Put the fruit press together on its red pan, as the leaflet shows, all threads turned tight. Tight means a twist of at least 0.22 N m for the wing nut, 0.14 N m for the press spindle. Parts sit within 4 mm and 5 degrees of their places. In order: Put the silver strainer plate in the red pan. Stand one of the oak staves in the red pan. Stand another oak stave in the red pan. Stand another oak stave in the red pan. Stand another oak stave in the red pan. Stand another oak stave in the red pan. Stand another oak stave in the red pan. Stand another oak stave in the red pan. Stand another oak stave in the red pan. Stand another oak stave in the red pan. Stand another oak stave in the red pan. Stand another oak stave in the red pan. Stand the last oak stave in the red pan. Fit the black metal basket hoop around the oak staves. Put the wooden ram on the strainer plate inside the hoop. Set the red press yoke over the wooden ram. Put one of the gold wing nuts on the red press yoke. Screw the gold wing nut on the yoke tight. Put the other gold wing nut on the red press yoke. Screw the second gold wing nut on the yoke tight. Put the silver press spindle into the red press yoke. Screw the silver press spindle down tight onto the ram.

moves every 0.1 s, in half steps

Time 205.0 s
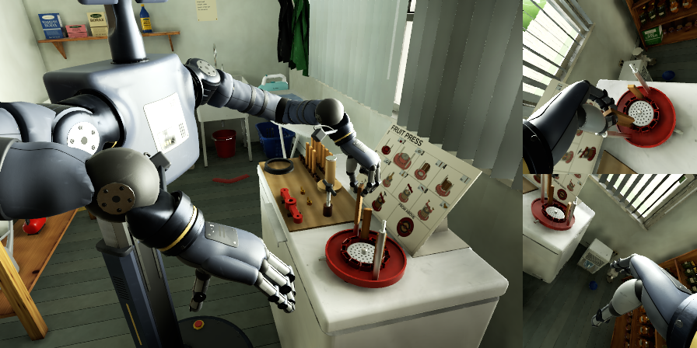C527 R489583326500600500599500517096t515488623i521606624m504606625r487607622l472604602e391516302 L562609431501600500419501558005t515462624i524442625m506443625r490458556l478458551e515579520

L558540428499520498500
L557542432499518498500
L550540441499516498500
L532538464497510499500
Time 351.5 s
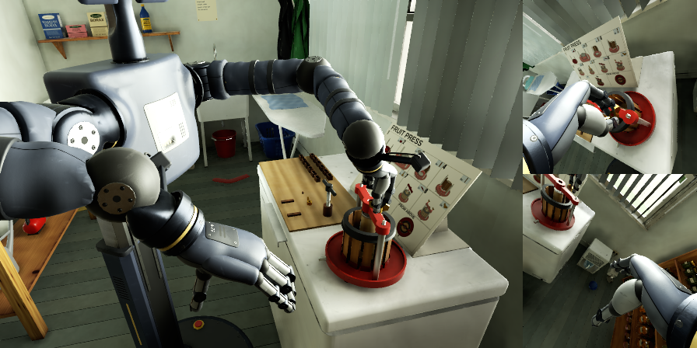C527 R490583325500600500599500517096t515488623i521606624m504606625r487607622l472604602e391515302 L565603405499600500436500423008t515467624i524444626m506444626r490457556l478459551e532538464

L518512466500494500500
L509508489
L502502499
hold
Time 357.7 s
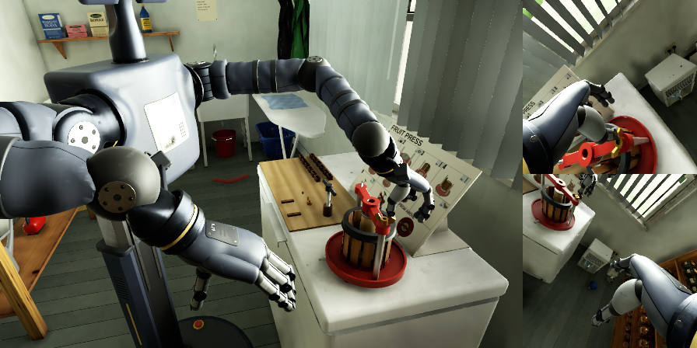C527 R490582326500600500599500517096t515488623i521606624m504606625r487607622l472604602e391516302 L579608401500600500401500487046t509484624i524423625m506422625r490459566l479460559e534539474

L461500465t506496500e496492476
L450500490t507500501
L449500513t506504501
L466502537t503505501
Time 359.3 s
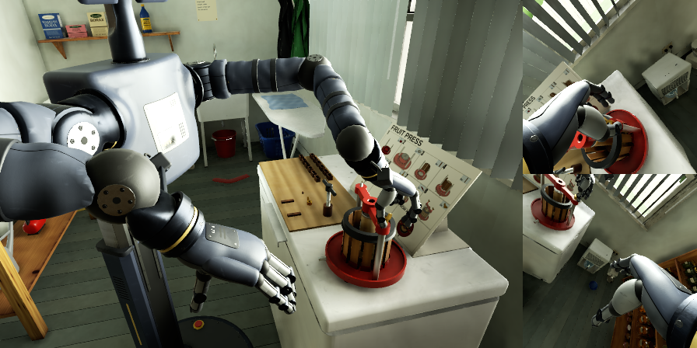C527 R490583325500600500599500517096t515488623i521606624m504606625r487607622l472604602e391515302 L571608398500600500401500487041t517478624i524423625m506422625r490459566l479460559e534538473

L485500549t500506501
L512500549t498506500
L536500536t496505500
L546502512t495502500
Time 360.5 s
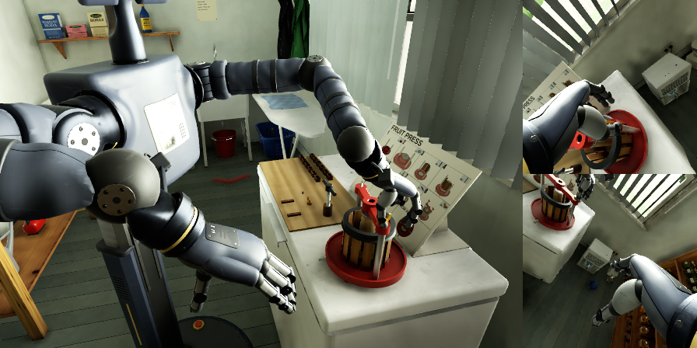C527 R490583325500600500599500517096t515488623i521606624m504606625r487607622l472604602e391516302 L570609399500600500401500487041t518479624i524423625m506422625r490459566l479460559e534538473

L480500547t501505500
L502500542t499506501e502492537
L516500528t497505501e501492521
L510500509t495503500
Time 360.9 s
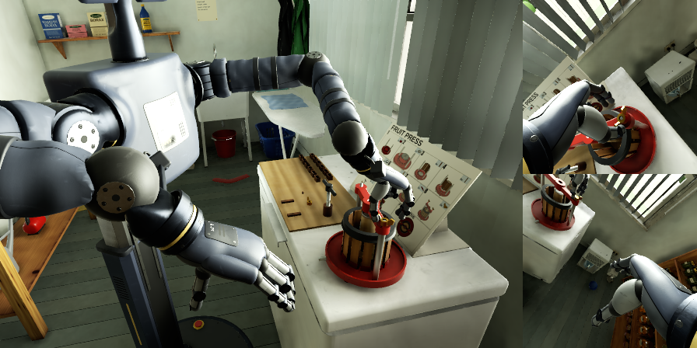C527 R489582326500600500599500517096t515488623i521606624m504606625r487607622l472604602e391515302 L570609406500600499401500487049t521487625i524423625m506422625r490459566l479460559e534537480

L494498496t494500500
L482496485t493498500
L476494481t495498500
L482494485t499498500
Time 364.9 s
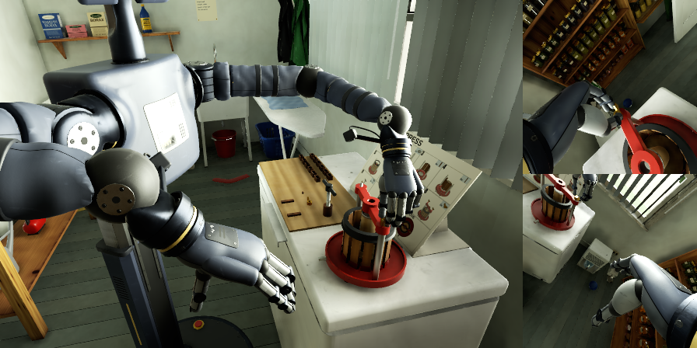C527 R490583325500600500599500517096t515488623i521606624m504606625r487607622l472604602e391516302 L568607401500600500508500600015t527464622i522435625m506434625r490460565l479461558e533547493

L495504504501522502500
L495504504500522500500
L499500503500494500500
hold
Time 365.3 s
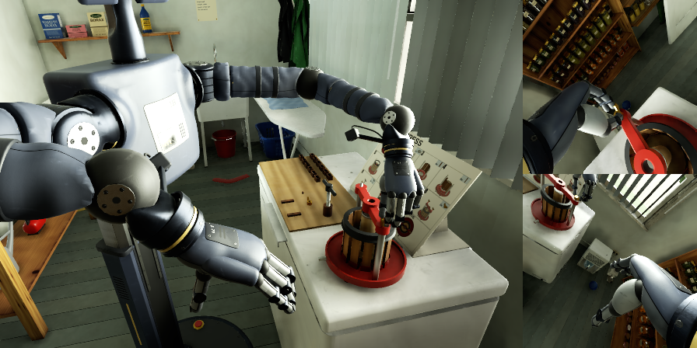C527 R490583325500600500599500517096t515488623i521606624m504606625r487607622l472604602e391516302 L568607401500600499510501600015t526465622i522436625m506434625r490460565l479461558e533548492

L499500504500498500500
hold
hold
L499498503500488500500t492508502
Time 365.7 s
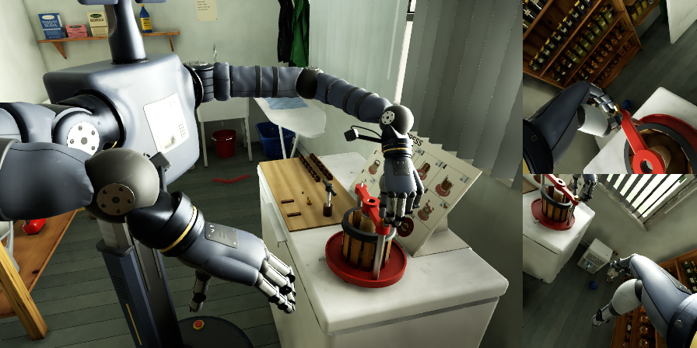C527 R490583325500600500599500517096t515488623i521606624m504606625r487607622l472604602e391516302 L568607401500600500509500600015t526465622i522436625m506434625r490460565l479461558e533548492

L499494503500478500500t492509502i501497500m500499500r500500501l500500501
L499490503500490500500t491511502i501495500m500497500
L501486504500504500500t491510502i501495500m500496500r500500501
L501482504500496500500t490509501r500500501
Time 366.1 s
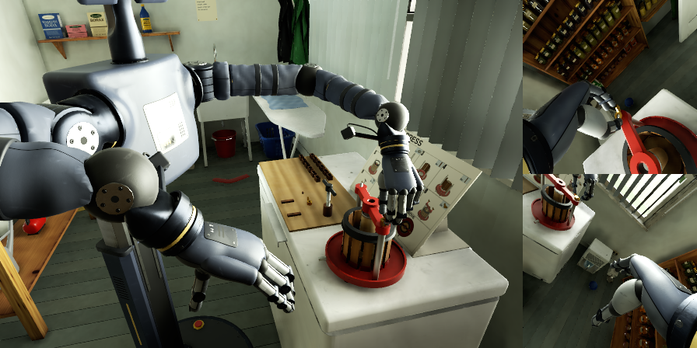C527 R489582326500600500599500517096t515488623i521606624m504606625r487607622l472604602e391516302 L568605401500600499501501600029t520474624i524430625m506431625r490460566l478461559e533546494

L503480503500482500500t491507500i500498500e499474511
L499480511500476500500t495503500i500499500e499468522
L491480522500472500500t499500500e493468536
L479486549500468500500t501499500e485466562
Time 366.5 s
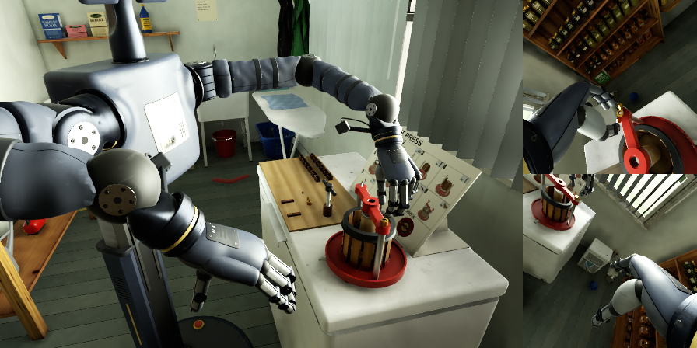C527 R490583326500600500599500517096t515488623i521606624m504606625r487607622l472604602e391515302 L567601405500600500481500598033t513478624i524429625m506430625r490460566l478461559e533540499

L469492576500464500500
L462502593501462502500
L457506597499464503500t501499500
L457510597498464501500
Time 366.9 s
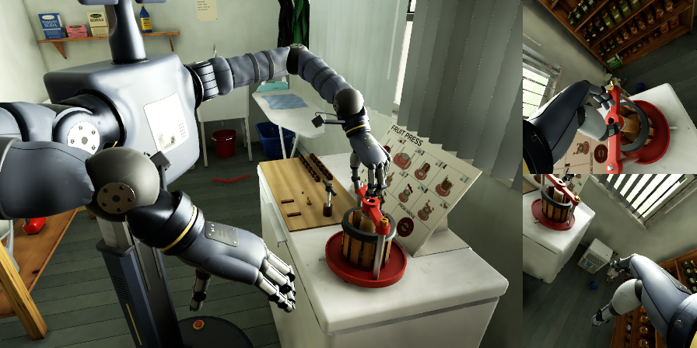C527 R490582326500600500599500517096t515488623i521606624m504606625r487607622l472604602e391516302 L558601425500600499455501589033t515477624i524429625m506430625r490460566l478461559e525535519

L457514597500462500500
L458520599501462502500
L461522598501464502500
L464524599503464501500
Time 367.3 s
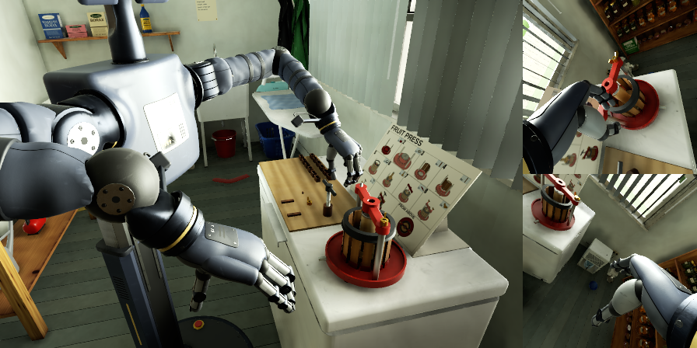C527 R489583326500600500599500517096t515488623i521606624m504606625r487607622l472604602e391516302 L549605447501600499431501573032t515477624i524429625m506430625r490460566l478461559e512538539

L464524599503464501500
L464524599501464502500
L464526599501462502500
L465528596501462502500
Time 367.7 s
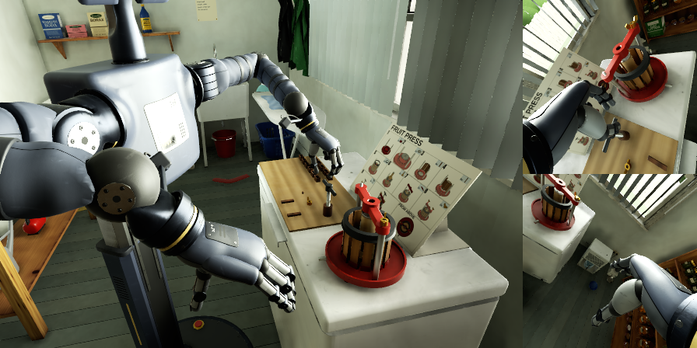C527 R490583326500600500599500517096t515488623i521606624m504606625r487607622l472604602e391516302 L542610467500600499415501553032t515477624i524429625m506430625r490460566l478461559e493543554

L468530593500464500500
L471534590502464499500
L474540585503464501500e427506523
L479546575501464502500e444508515
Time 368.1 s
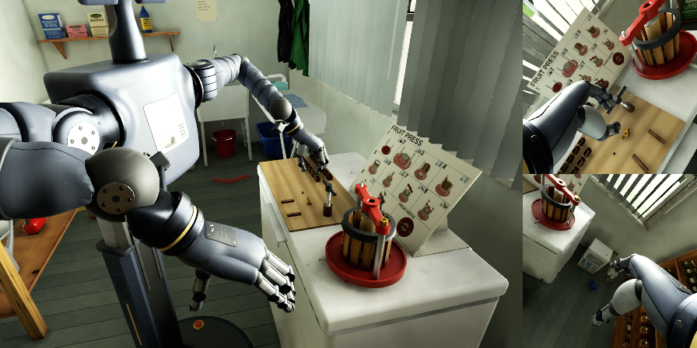C527 R489583326500600500599500517096t515488623i521606624m504606625r487607622l472604602e391516302 L535619489500600499403500524032t515477624i524429625m506430625r490460566l478461559e474545562

L486554564500462500500
L497568552502462499500
L505582539503464501500e557496487
L512590521501466502500
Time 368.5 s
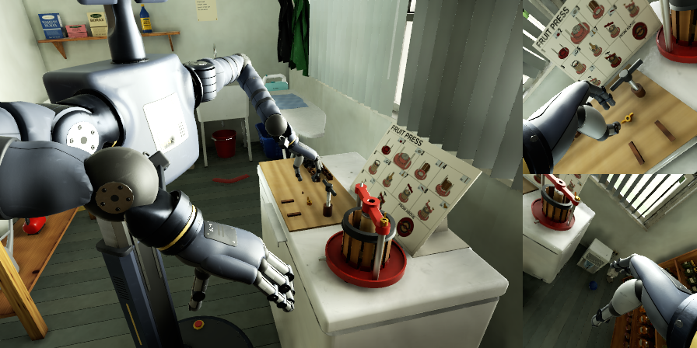C527 R489582326500600500599500517096t515488623i521606624m504606625r487607622l472604602e391516302 L534635500500600500400500496032t515477624i524429625m506430625r490460566l478461559e476545561

L516590509500468500500
L512570504500476500500e567522467
L505546502500488500500e535522480
L501522502e513516489
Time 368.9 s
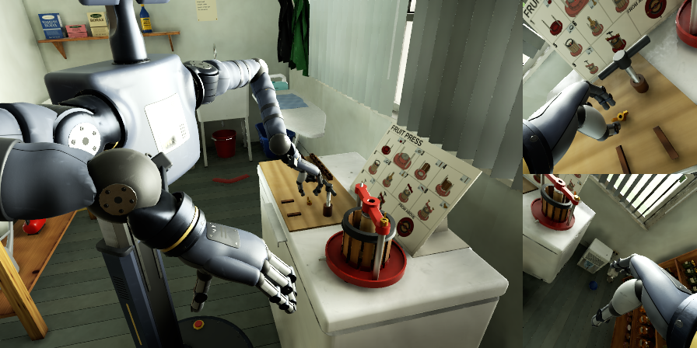C527 R490583326500600500599500517096t515488623i521606624m504606625r487607622l472604602e391516302 L536649501500600500402500482032t515477624i524429625m506430625r490460566l478461559e490549555

hold
L498500501
hold
L502502499500498500500t500497500i500503500m500504500
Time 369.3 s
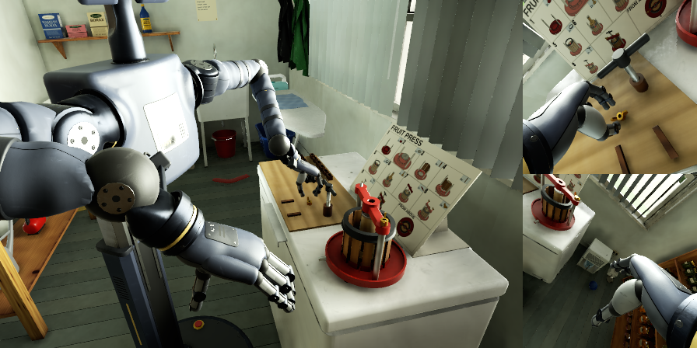C527 R490583326500600500599500517096t515488623i521606624m504606625r487607622l472604602e391516302 L536650501500600500402500481032t515477624i524429625m506430625r490460566l478461559e491549555

L502518499t500496500i500504500m500505500
L503534497500498500500t500496500i500504500
L501538497t500496500i500504500m500505500
L500534500t500496500i500504500m500505500
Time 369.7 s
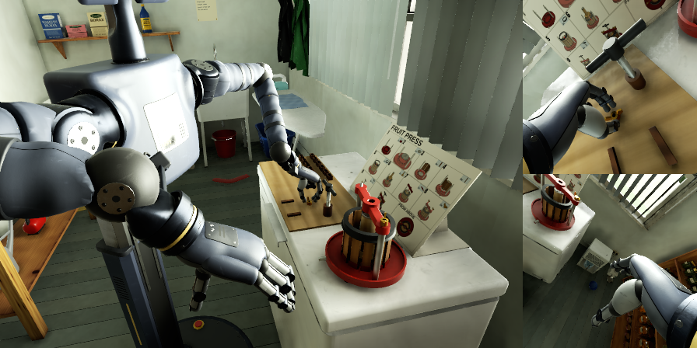C527 R490583326500600500599500517096t515488623i521606624m504606625r487607622l472604602e391516302 L537656500500600500402500480021t515472624i524434625m506436625r490460566l478461559e495552552

L500520500i500504500m500505500
Lt500496500i500504500m500505500
Li500504500m500505500
Lt500496500i500505500m500505500
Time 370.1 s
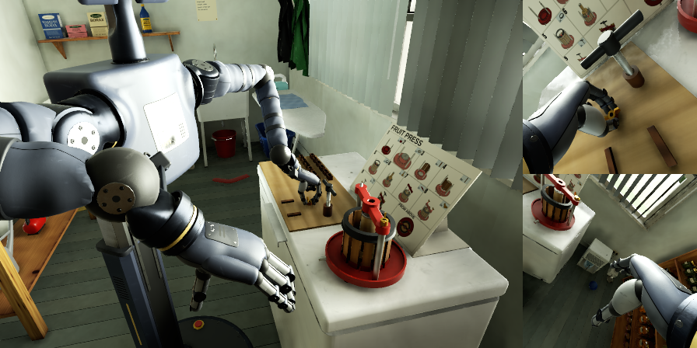C527 R489583326500600500599500517096t515488623i521606624m504606625r487607622l472604602e391516302 L537658500500600500402500480014t515469624i524439625m506441626r490460566l478461559e496554551

Lt500501500i500505500m500500499
Li500505500m500499499
Li500505500
Lt500495499i499501499m500502499
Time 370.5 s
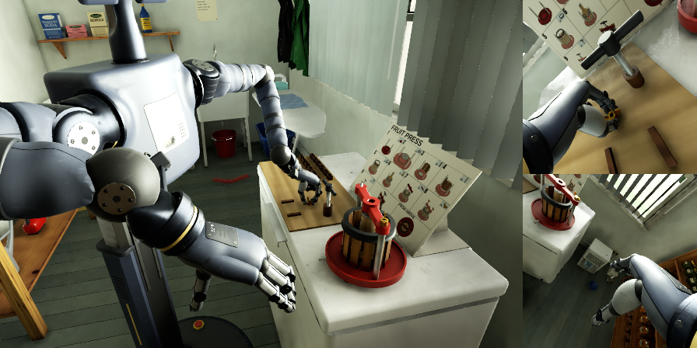C527 R490583326500600500599500517096t515488623i521606624m504606625r487607622l472604602e391516302 L537658500500600500402500480013t515470625i524444626m506440625r490460566l478461559e496554551

Lt501490498i499503499m500505499r500500498l501500499
Lr500500497l501500497
L500496500t501490497i499505498m500506498
L500478500500498500500t500489496i499506497m499507497r500500497
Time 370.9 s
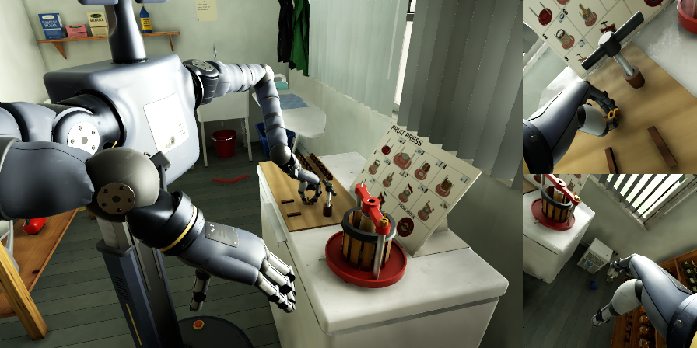C527 R490583326500600500599500517096t515488623i521606624m504606625r487607622l472604602e391516302 L537657500500600500402500480009t516467624i524444625m507441625r490460563l479460557e496553551

L497454499500496500500t500489497r500500497l500500498
L490426495500490500500i499504498l500500498
L486406490500482500500i499503499r500500497l500499498
L494400477500476500500t501488497l500499498
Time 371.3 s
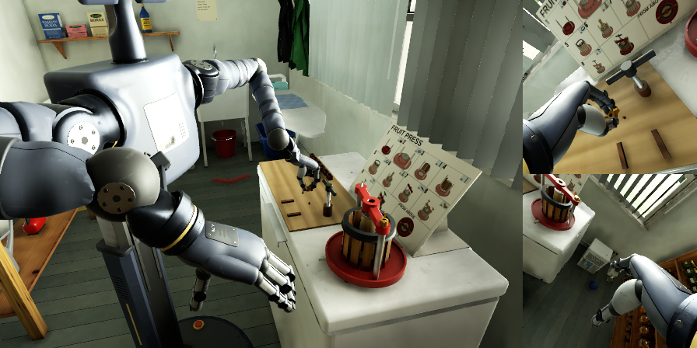C527 R489582326500600500599500517096t515488623i521606624m504606625r487607622l472604602e391516302 L535640499500600500405500470009t515467624i524445624m506441625r490460560l479460554e489548556

L508404461500474500500t501487496i499504499m500508496r500499497l500499498
L526416445501474502500t501485495i499506498m500509496l500499498e553498469
L540430431501474502500r500499498l500499498
L553440425500474500500t500484495i498507498m500510496
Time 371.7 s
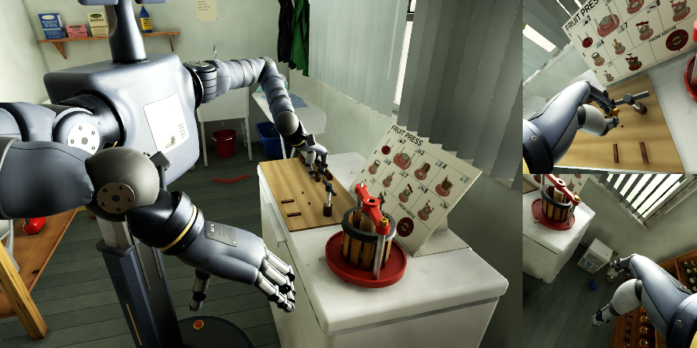C527 R490583326500600500599500517096t515488623i521606624m504606625r487607622l472604602e391516302 L541622486500600500413500451008t515466624i524445625m506441625r490459557l478459552e499547550

L556448422500474500500i498506498r499499499
L554450418500476500500
L553452419500476500500t500486495i499505498r500499499
L552454417500476500500t501485495m499511495r500499499e570486407
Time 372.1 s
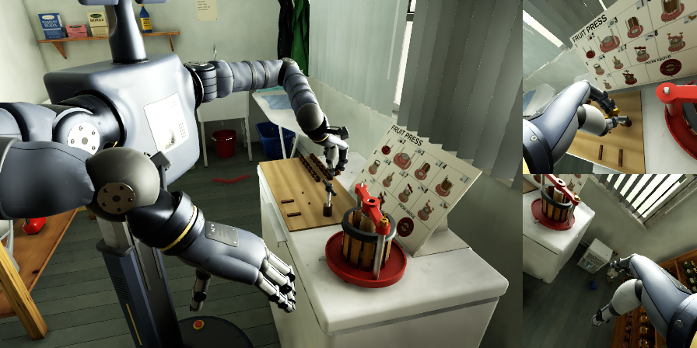C527 R490582326500600500599500517096t515488623i521606624m504606625r487607622l472604602e391516302 L552612470500600500422500437008t515466624i523445625m507441626r490458557l478458551e517547532

L551458415500476500500t501484495e563484398
L549464416500478500500r500499499
L543472422500480500500e541486408
L532486440499484498500e529478425
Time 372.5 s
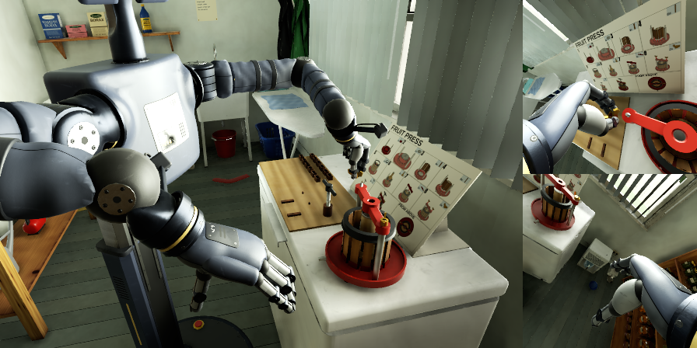C527 R490583326500600500599500517096t515488623i521606624m504606625r487607622l472604602e391515302 L563604452499600500434499425008t515466624i523445625m506441626r490457556l478458551e529544511

L521498461499490498500e517486450
L509502484
Lt500489497i500503499m499509496
hold
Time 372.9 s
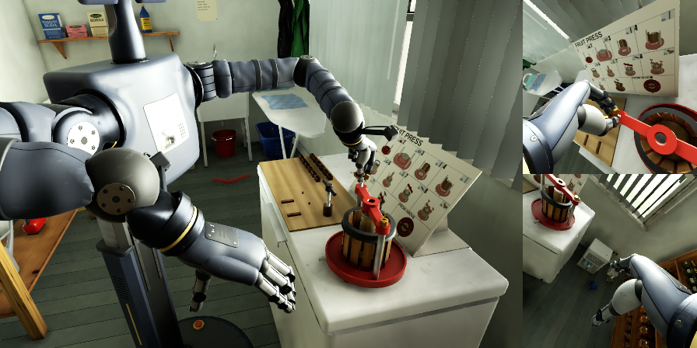C527 R490583326500600500599500517096t515488623i521606624m504606625r487607622l472604602e391515302 L566604447500600500438500422008t515467624i524445625m506442626r490457556l478458551e531542504

L501500502500500500500i499502499
Lt500488496i499502499
L499500498
L501504497503502501500
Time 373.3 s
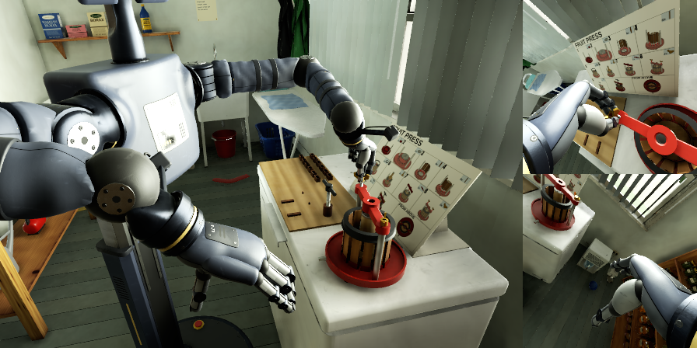C527 R490583326500600500599500517096t515488623i521606624m504606625r487607622l472604602e391515302 L566604447500600500438500422008t515467624i524445625m505442626r490457556l478458551e531542504

L502508499505506502500
L502510499503504503500
L502510499503502503500
L501512497
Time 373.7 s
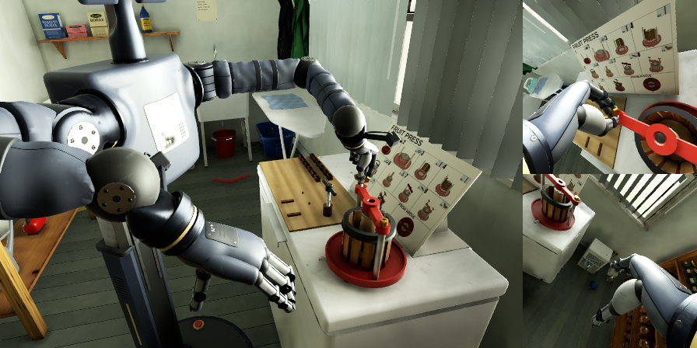C527 R490583326500600500599500517096t515488623i521606624m504606625r487607622l472604602e391515302 L566606447498600503436501423008t515467624i524445625m505442626r490457556l478458551e532543502

L499512498
L500510500
L501508502
Lt500487496i499503499m500510495
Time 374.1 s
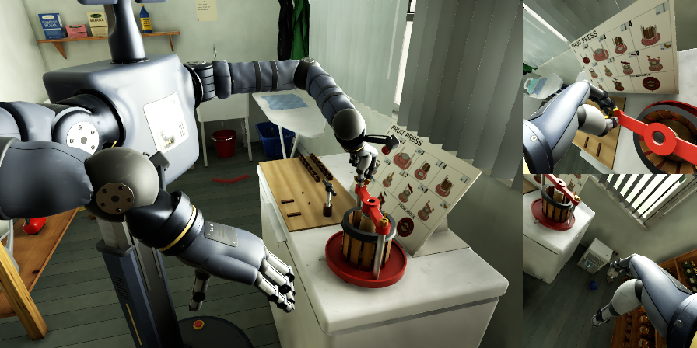C527 R489582326500600500599500517096t515488623i521606624m504606625r487607622l472604602e391515302 L566608446498600503436501423008t515467624i524445625m505442625r490457556l478458551e532544502

L500500500t500485495i499504499m500511495
Lt500484495
hold
hold
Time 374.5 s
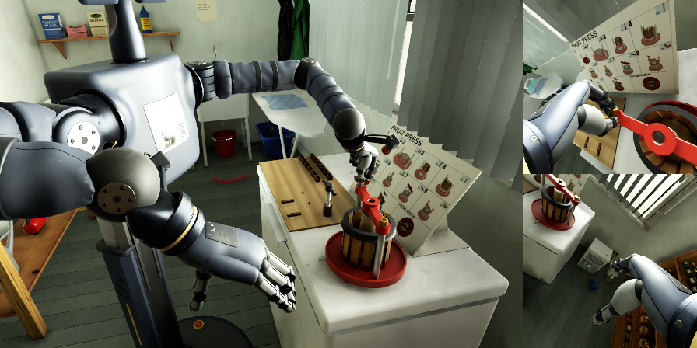C527 R490583326500600500599500517096t515488623i521606624m504606625r487607622l472604602e391515302 L566608446498600503436501423008t515467624i523445625m506442625r490457556l478458551e532544502

hold
hold
L500502500500534500500t499487496i500503499
L499502498500568500500t499485495i499504499m500512494
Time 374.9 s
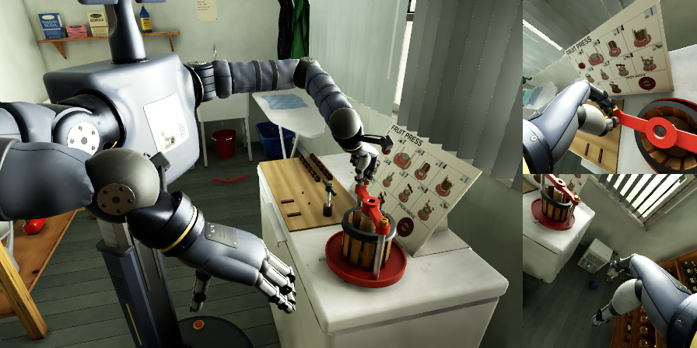C527 R490583325500600500599500517096t515488623i521606624m504606625r487607622l472604602e391515302 L566608446498600504423501436008t515467624i524445625m506442625r490457556l478458551e531543504

L497500499500580500500t499484495
L497500499500574500500e478488560
L497502499500546500500t499486496i500503499m500511495
Lt499484495i499504498m499511494
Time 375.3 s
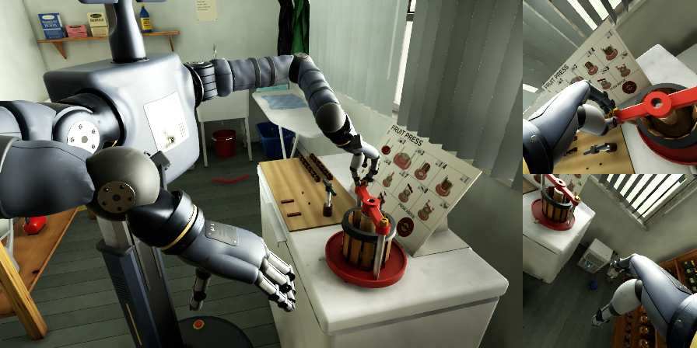C527 R489582326500600500599500517096t515488623i521606624m504606625r487607622l472604602e391515302 L566608446500600504403501474008t515467624i524445625m507442625r490457556l478458551e528541515

Lt498486495i500503498
Lt498485495
L500500500498502501500t499488496i499503499m500509496
L500500500498508501500t500496499i499501500m501503499
